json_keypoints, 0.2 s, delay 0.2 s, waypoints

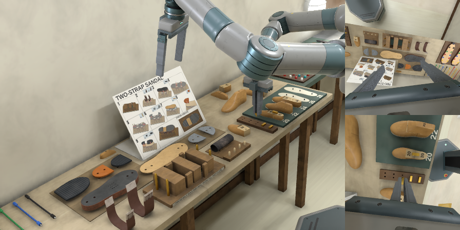R 484 -56 63, 0 0 -100, -95 32 0, 9. L 623 501 489, 20 0 -98, 0 100 0, 128. Base. Camera -21 1701 1001, 42 -78 -46, -89 -44 -8
{"right": {"points": [484.0, -56.0, 182.8, 498.1, -60.2, 62.9, 470.8, -51.0, 62.8]}, "left": {"points": [599.2, 501.6, 607.0, 623.3, 575.2, 489.2, 623.2, 427.2, 489.7]}, "base": [0.0, 0.0, 0.000]}

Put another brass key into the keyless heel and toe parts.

{"right": {"points": [434.5, -173.8, 207.1, 438.9, -182.4, 87.1, 429.4, -164.7, 87.2]}, "left": {"points": [601.3, 501.2, 607.1, 623.7, 575.5, 489.3, 623.4, 427.5, 488.9]}}
